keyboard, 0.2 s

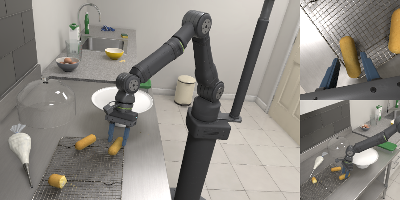R -63 560 762, -9 95 -29, -95 0 31, 47. Camera 613, 5 44 90, 99 -11 0

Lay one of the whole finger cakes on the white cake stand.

> a1 f10 s1
